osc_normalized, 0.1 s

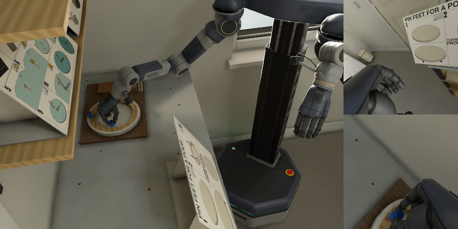R 569 -507 81, 0 0 -100, 79 -62 0, 2, tips 15 33 124, 16 54 126, 7 45 62, -10 42 56, -22 42 51. L 433 231 321, 0 0 -100, -100 0 0, 45, tips 15 -17 124, 21 -77 125, 4 -77 125, -13 -77 121, -27 -79 109. Base. Camera 1242 324 1088, -58 -43 -69, -55 83 -5

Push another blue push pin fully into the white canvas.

[0.000, 0.000, 0.000, 0.000, 0.000, 0.000, 1.00, 0.000, 0.000, 0.000, 0.000, 0.000, 0.000, 0.000, 0.000, 0.000, 0.000, 0.000, 0.000, 0.000, 0.000, 0.000, 0.000, 0.000, 0.000, 0.000, 0.000, 0.000, 0.07, 0.000, 0.000, 0.000, 0.000, 0.000, 0.000, 0.000, 0.000, 0.000, 0.000, 0.000, 0.000, 0.000, 0.000, 0.000, 0.000, 0.000, 0.000]
